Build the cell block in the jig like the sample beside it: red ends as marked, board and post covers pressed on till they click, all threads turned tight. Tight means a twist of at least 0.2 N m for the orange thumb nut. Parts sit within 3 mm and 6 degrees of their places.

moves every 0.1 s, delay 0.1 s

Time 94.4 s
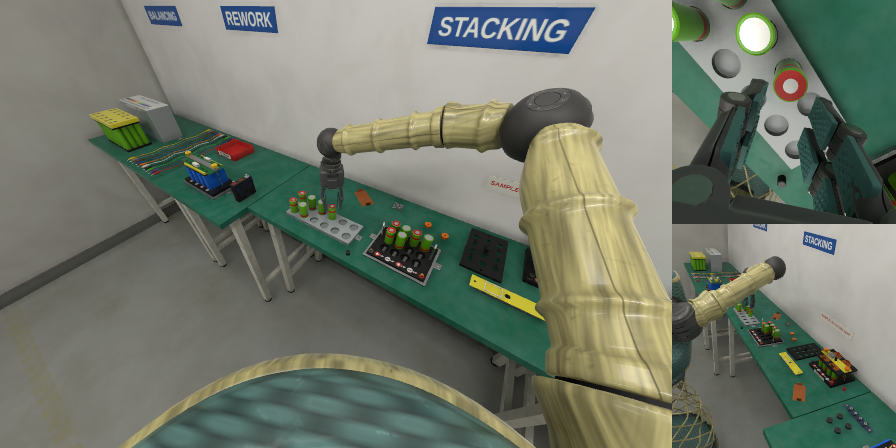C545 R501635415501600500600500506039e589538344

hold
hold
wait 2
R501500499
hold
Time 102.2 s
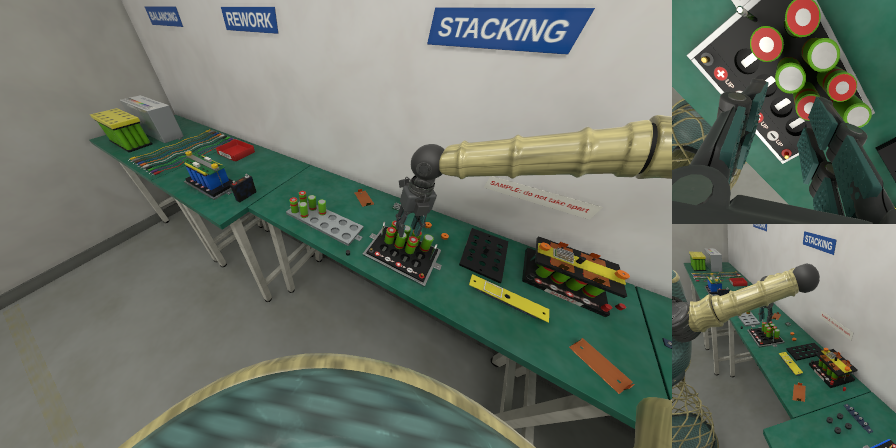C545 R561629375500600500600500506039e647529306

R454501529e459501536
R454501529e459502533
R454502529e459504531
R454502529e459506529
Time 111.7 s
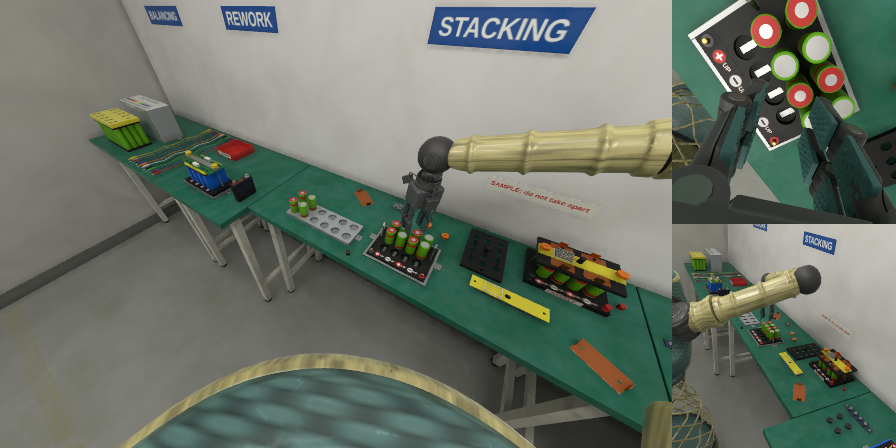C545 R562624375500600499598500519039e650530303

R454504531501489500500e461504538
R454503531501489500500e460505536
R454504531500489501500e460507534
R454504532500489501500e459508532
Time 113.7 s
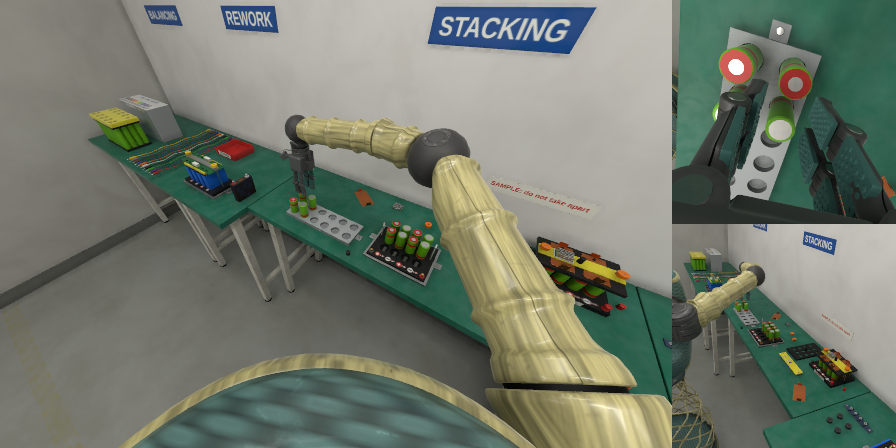C545 R473633438500600499558501582039e554557353

hold
R500500500
hold
hold
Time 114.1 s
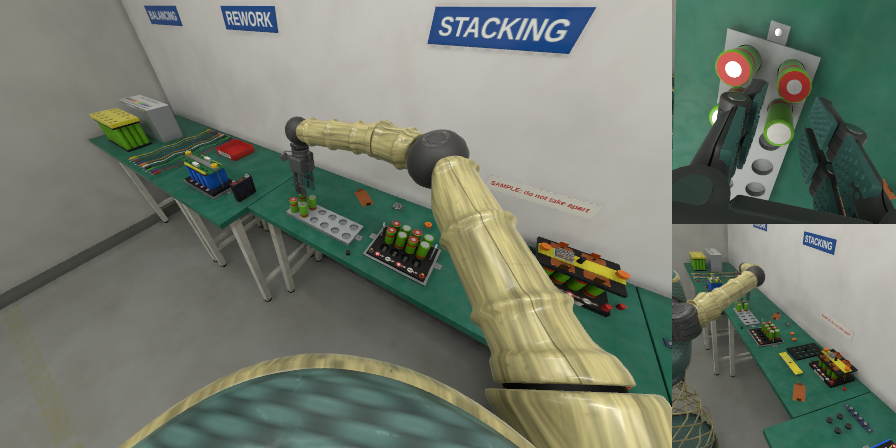C545 R473635439500600500558500582039e554557353

R501500500
R501500500
hold
hold
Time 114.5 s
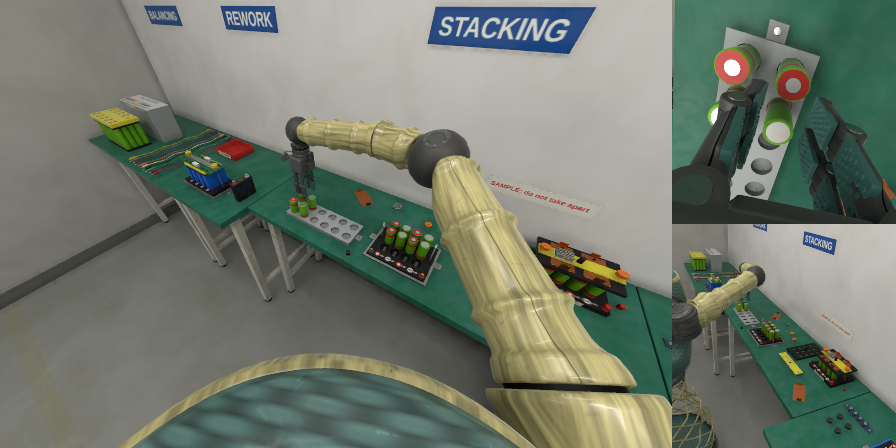C545 R473635439500600500558500582039e555557353

R500504501
R499509502500499501500
R499515502
R500518501
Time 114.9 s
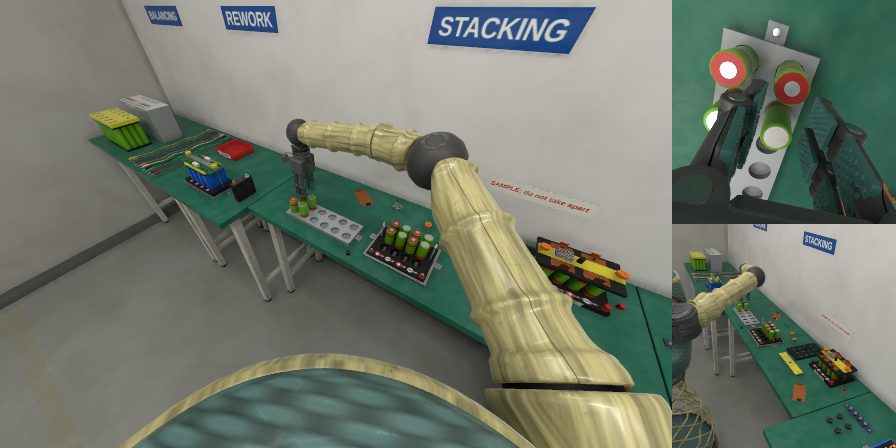C545 R473637439499600500557500582039e554558353

R500515500
R500509500
R500503500
hold
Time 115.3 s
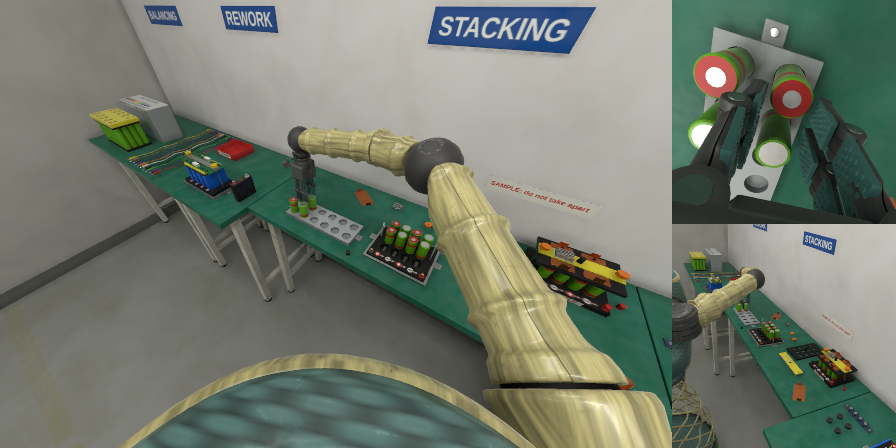C545 R473643440499600500557501582039e554561353

R500500500500500500483
hold
hold
hold
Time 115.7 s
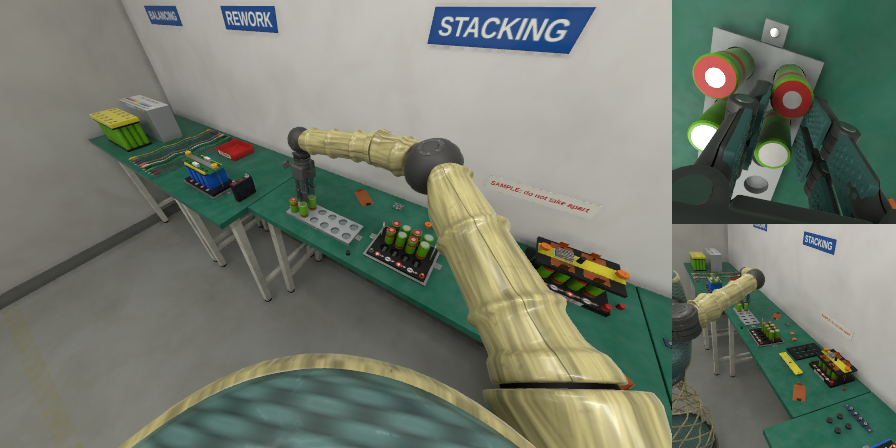C545 R473643440499600500557501582031e554561353

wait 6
R500493499e502498500
R500483499e502494500
R499468500e501485498
R500457499e501477497
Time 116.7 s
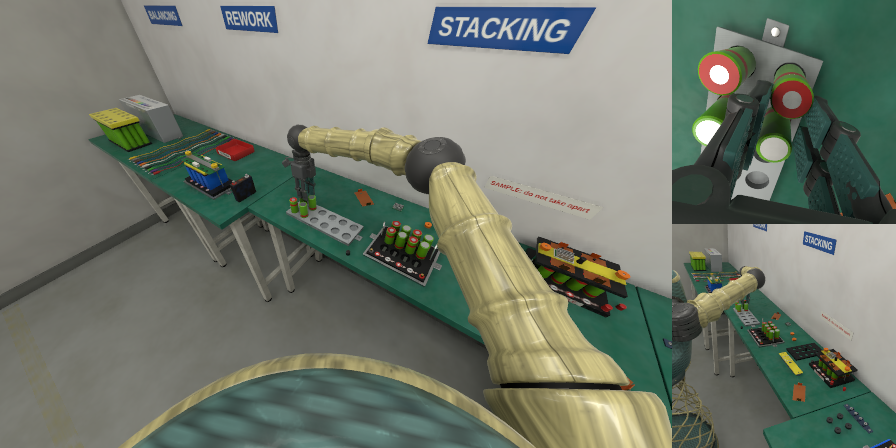C545 R473641439499600500557501582031e554560353

R506454494500502500500e510472496
R513460488500505500500e521472495
R524475479500508500500e537475494
R533488471500511500500e550478492
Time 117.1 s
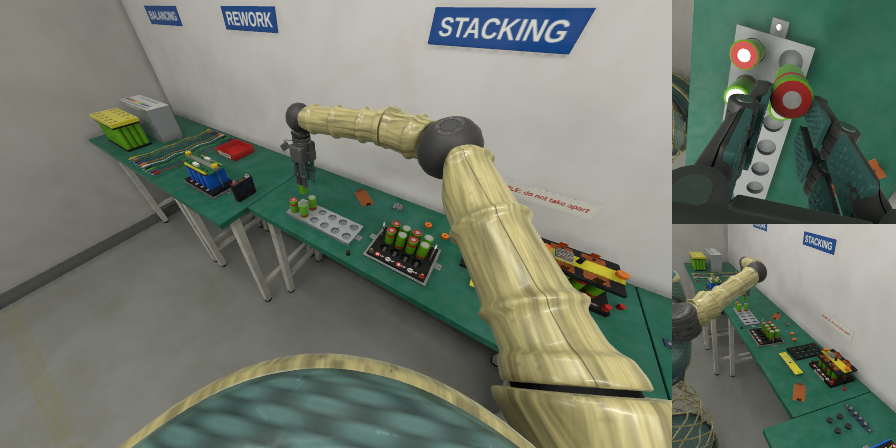C545 R476622437500600500560500580031e559549351

R539496467499513500500e554480489
R540498466499514500500e552481487
R539499466499514500500e550483485
R539499465499513500500e548483483
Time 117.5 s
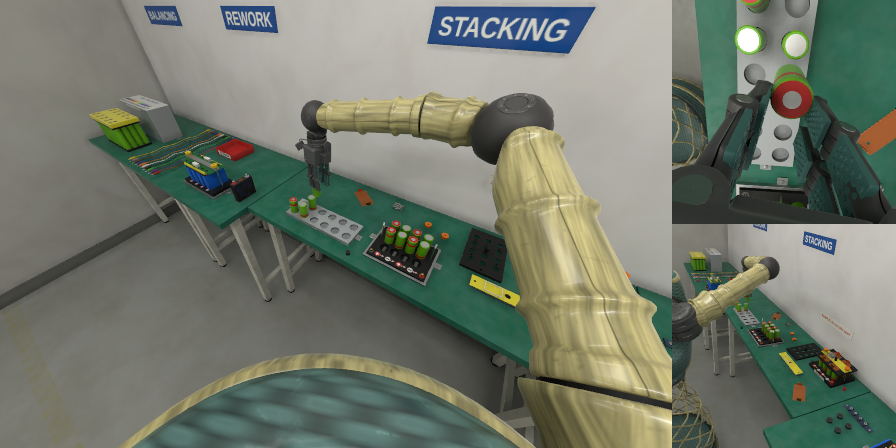C545 R491619423500600501574499567031e581539347

R540499465499513500500e546484481
R540499465499514500500e544485480
R540499465499514500500e543486478
R540499465499514500500e543488476
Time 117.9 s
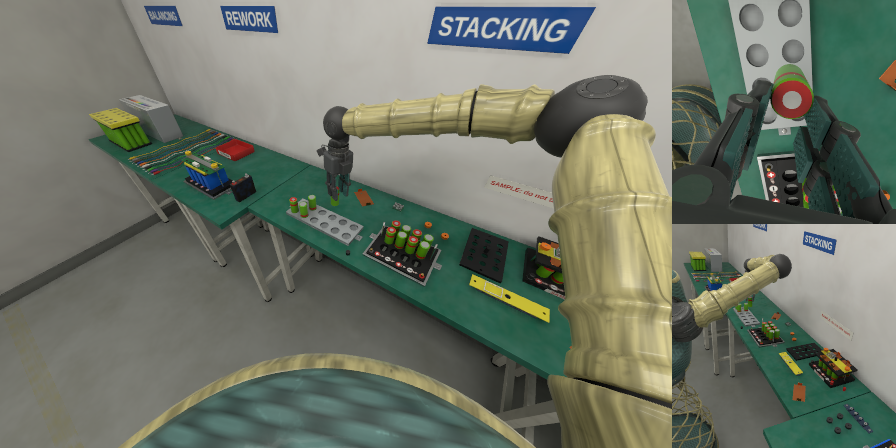C545 R506618410500600501585500553031e602532338

R539499466499513500500e541489475
R539499466499513500500e539490474
R539499465499514500500e538490472
R539500465499514500500e538492470
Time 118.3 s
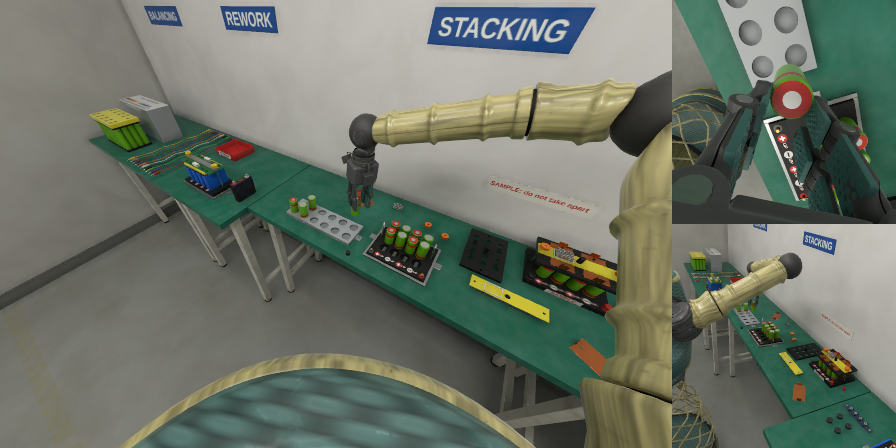C545 R523618395500600501594500535031e620526327

R540500466499513500500e537494469
R538503467499512500500e534496470
R530516474499510499500e526503480
R520529483499507499500e516511492
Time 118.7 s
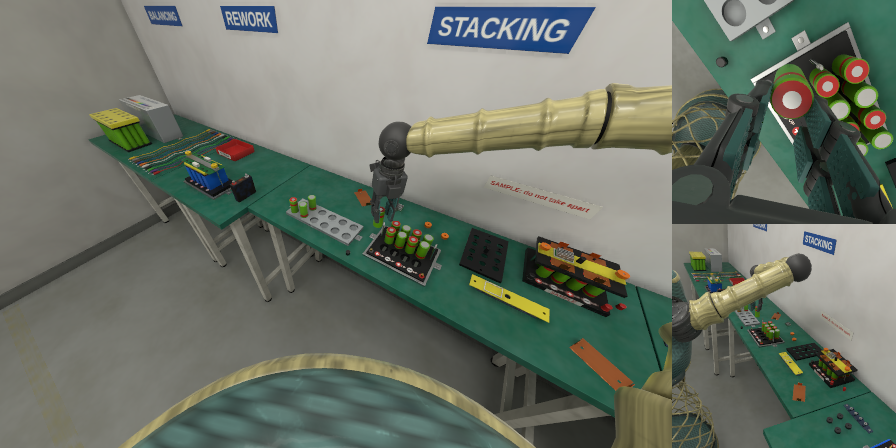C545 R542618378499600501599501513031e636523313

R509537492500504500500e507515502
R502535498e500515508
R500526499500500500500e497511508
R499515500e498507505
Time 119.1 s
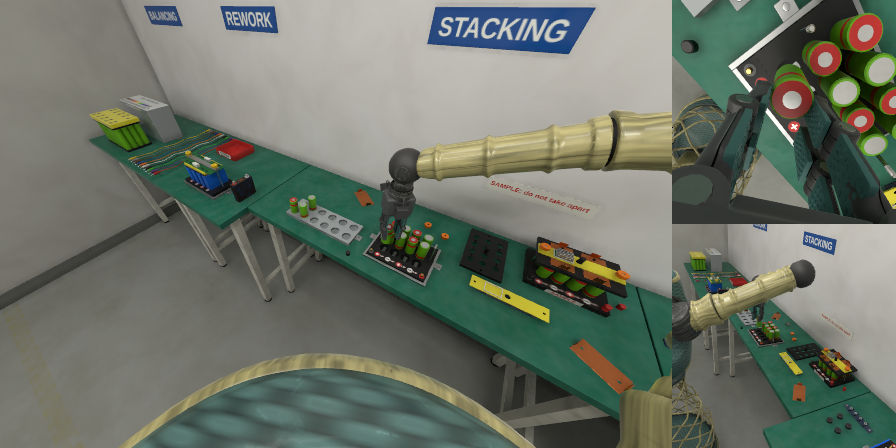C545 R547632373500600500600500506031e641529312

R500507499
hold
R500499500
hold
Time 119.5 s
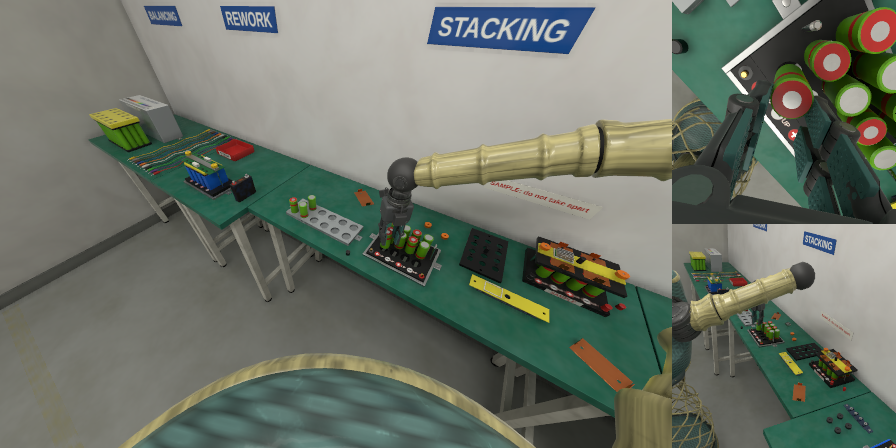C545 R547637373500600500600500506031e640531314

hold
hold
R500504500
R500508500
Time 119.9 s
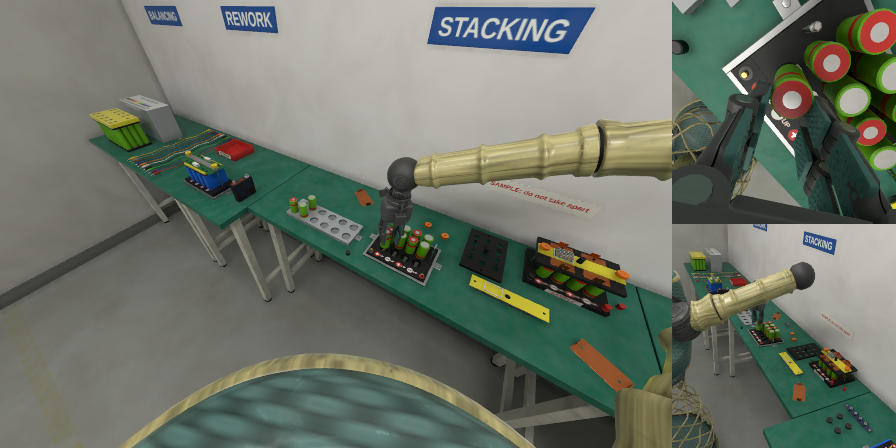C545 R547637373500600500600500507031e640531314

R500511500
R500510500
R500509500
R500508500e500507503
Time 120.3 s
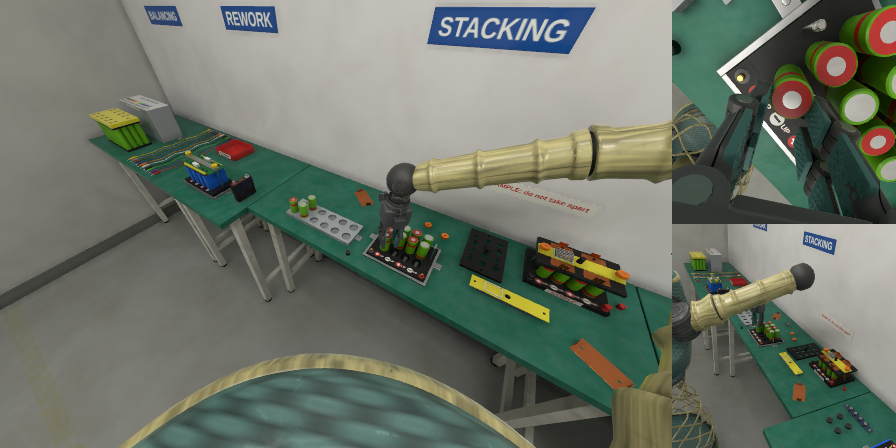C545 R548640373500600500600500507031e640533315

hold
hold
hold
R499500499500500500510
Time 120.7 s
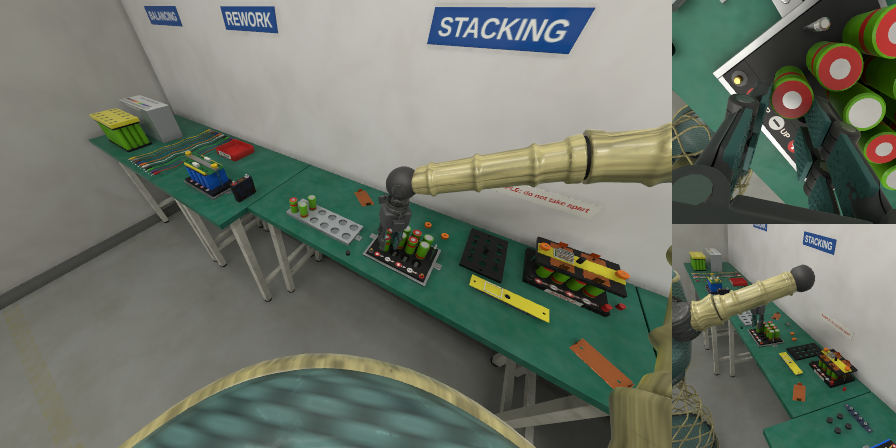C545 R548643373500600500600500507031e640534316

R499500500500500500508
R500500500
hold
R500499500
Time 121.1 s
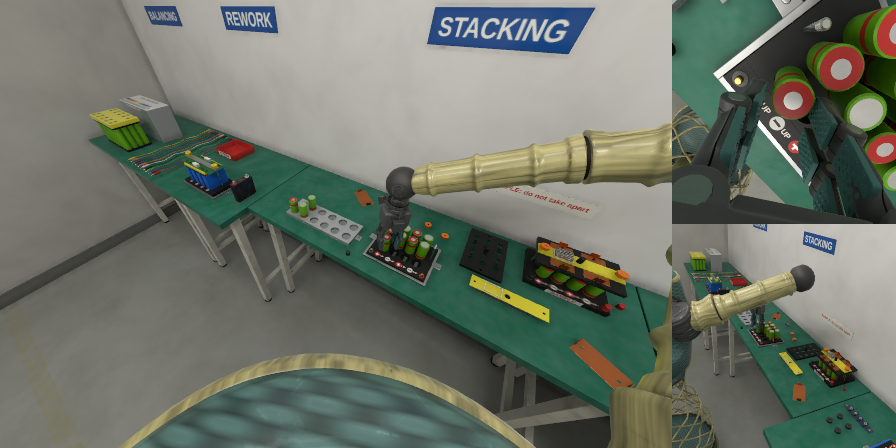C545 R547643373499600500600501506039e640534316

R499492500
R498484500
R495474502e498489496
R488469506e493488500
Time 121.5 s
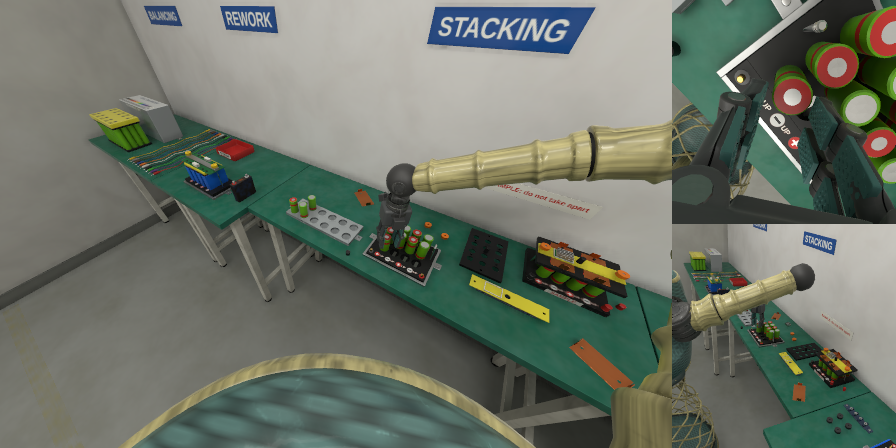C545 R547640373499600500600500507039e640532315

R475476514e480490512
R463489521e467495524
R457498525e461500529
R456500525e460503529
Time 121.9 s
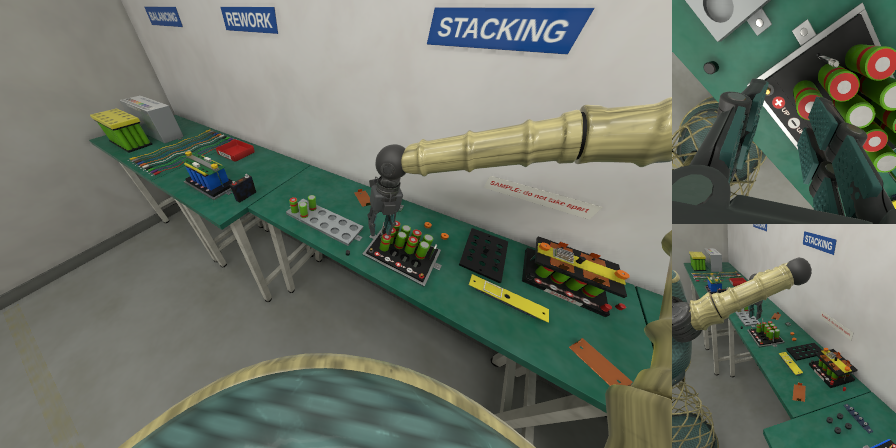C545 R537630379500600500600500506039e632528320

R457500525e460504527
R456500525e459505525
R455501525e458507524
R456501525e458507522
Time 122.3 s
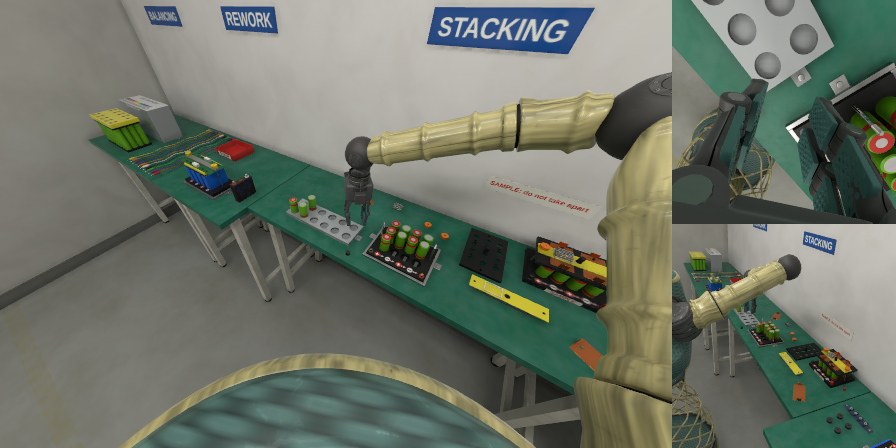C545 R518630391500600500600500506039e614530332

R457501525e458508520
R456500525e457509519
R456500525e457510517
R456501525e456511515
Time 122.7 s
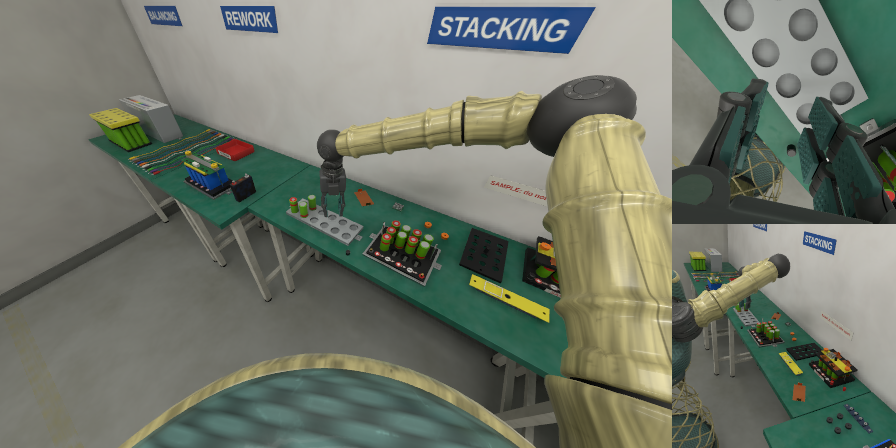C545 R499630402500600499600500506039e595533341

R456501526e454513514
R458501525e455514512
R464503521e460514510
R471505517e468513507
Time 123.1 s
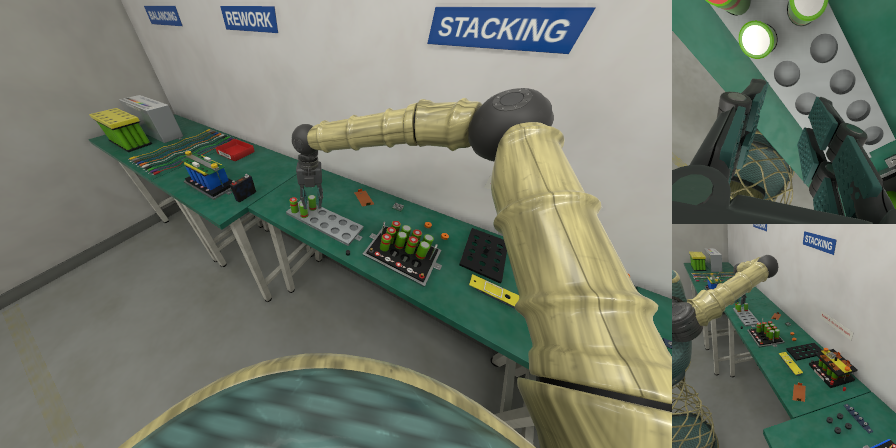C545 R482631412500600499600500506039e575539348

R483508510
R494510504
R500507502
hold
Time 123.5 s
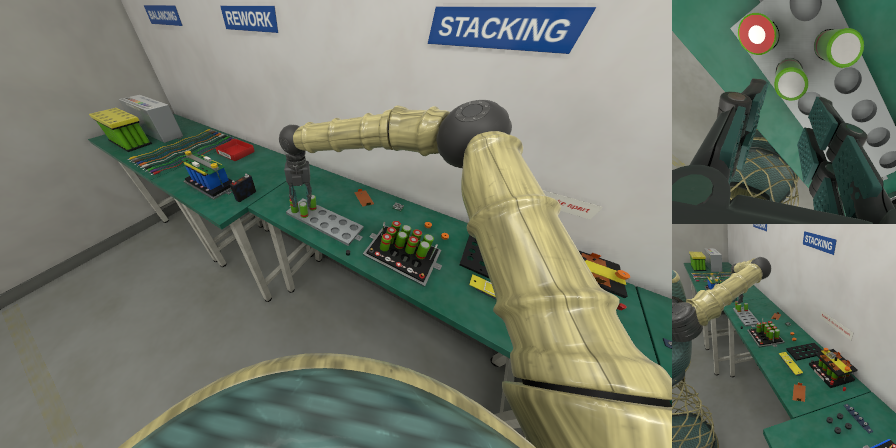C545 R472634418500600500600500506039e565544350

hold
hold
R500504499
R500509499
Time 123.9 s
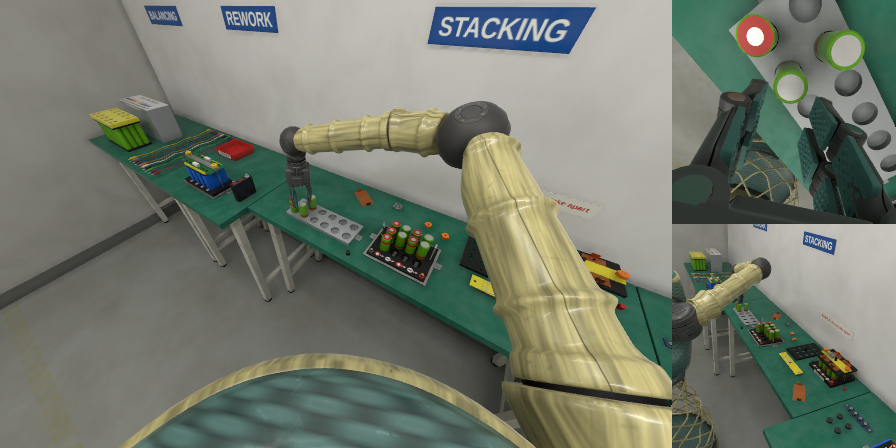C545 R472635418500600500600500507039e565544350

R500515500
R500518500
R500515500e499510503
R500509500e501508502
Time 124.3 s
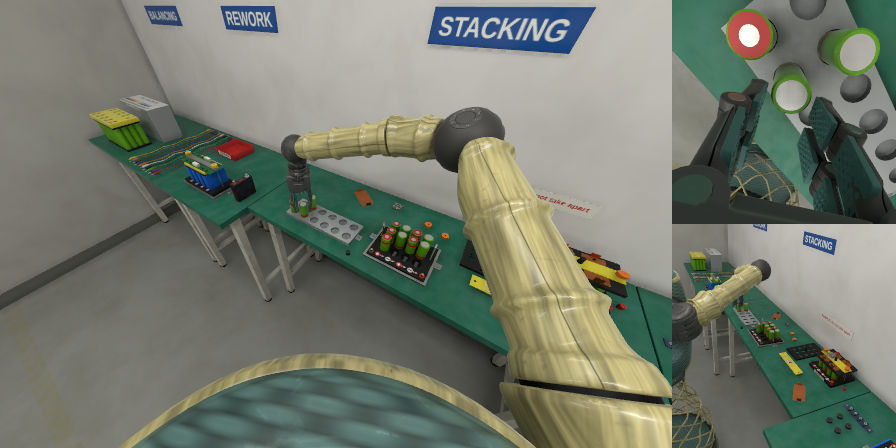C545 R472642418500600500600500507039e564546351

R500504500
hold
R499499500500500500483
hold
R500500500
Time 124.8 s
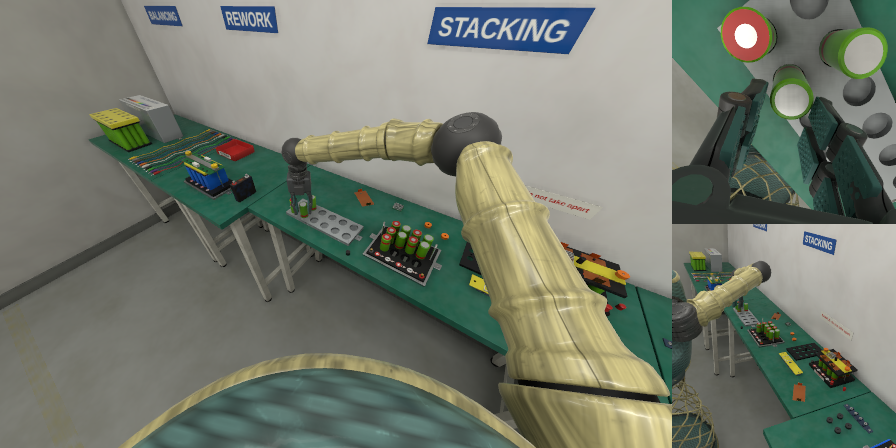C545 R472643418500600500600500506039e564549351

hold
hold
hold
hold
